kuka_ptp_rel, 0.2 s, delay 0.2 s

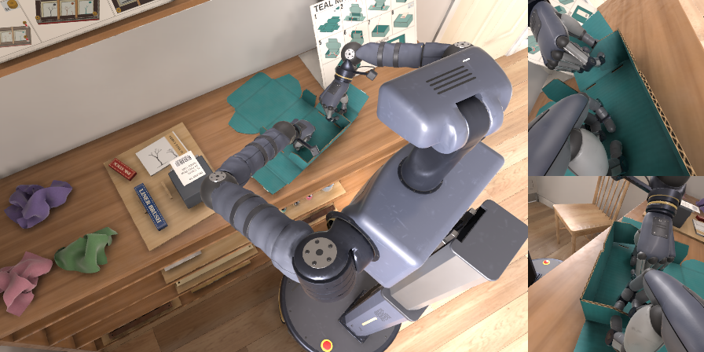R joints 41 63 -63 89 111 -72 -65, 394 -296 37, -34 3 -94, 13 99 -2, 0, tips 17 37 105, 19 51 106, 7 45 63, -10 42 56, -22 42 51. L joints 68 4 -108 80 70 -30 1, 424 -162 -4, 0 -2 -100, -13 99 -2, 4, tips 17 -34 104, 18 -62 105, 7 -43 72, -10 -41 63, -22 -40 57. Torso joints 776. Base. Camera 20 421 1171, 32 -31 -90, -71 -70 -1

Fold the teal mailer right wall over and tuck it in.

L: GRIP(7.8)
